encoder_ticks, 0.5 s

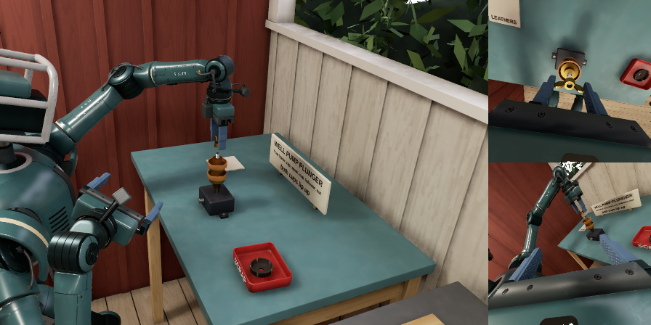R joints 32 46 27 142 -68 73 27, 297 -172 273, 41 91 -7, 83 -40 -38, 110. L joints 128 22 -111 61 -57 103 46, 530 175 220, 0 0 -100, 19 -98 0, 52. Torso joints 248. Base. Camera 338 -958 748, 21 86 -46, 98 -21 5
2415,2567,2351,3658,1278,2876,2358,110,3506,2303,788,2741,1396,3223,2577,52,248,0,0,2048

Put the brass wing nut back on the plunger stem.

2415,2567,2351,3658,1278,2876,2358,110,3499,2320,786,2775,1390,3202,2589,42,248,0,0,2048
